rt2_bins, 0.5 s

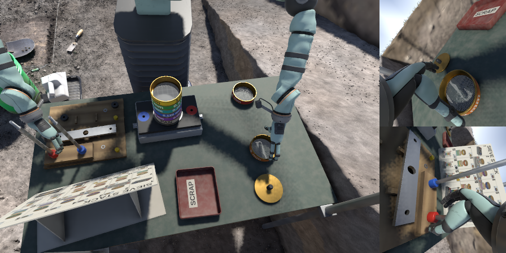R 557 -354 797, 28 -22 -93, 60 80 0, 55, tips 13 6 104, 17 74 105, 4 73 105. L 561 436 782, 0 0 -100, -100 4 0, 81, tips 13 25 94, 18 -104 95, 4 -105 96. Base. Camera 900 89 1587, -46 6 -89, 4 100 4

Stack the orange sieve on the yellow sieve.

0 128 128 128 128 128 128 80 128 128 128 128 128 128 128 128 128 128 125 102 128 128 128 0 128 127 129 128 131 130 128 129 129 128 128 128
